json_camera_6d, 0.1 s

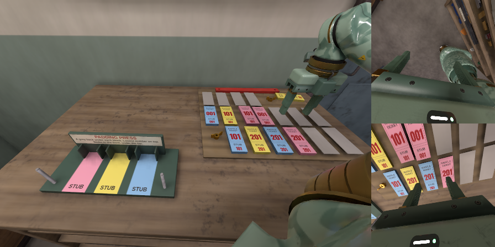R 341 -41 437, 0 75 67, 100 2 -2, 62. L -435 361 85, 0 75 66, 80 -40 45, 110. Base. Head -37 41. Camera 385, 0 -75 -66
{"right": {"position": [0.341, -0.041, 0.437], "rotation": [0.031, -0.666, 0.746, 1.000, 0.023, -0.021], "gripper": 0.062}, "left": {"position": [-0.435, 0.361, 0.085], "rotation": [-0.599, -0.528, 0.602, 0.800, -0.399, 0.447], "gripper": 0.110}, "base": [0.000, 0.000, 0.000], "head": [-0.643, 0.724]}

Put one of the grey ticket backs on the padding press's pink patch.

{"right": {"position": [0.393, -0.031, 0.427], "rotation": [0.032, -0.665, 0.747, 0.999, 0.018, -0.026], "gripper": 0.062}, "left": {"position": [-0.436, 0.361, 0.085], "rotation": [-0.599, -0.528, 0.602, 0.800, -0.399, 0.447], "gripper": 0.110}, "base": [0.000, 0.000, 0.000], "head": [-0.643, 0.724]}
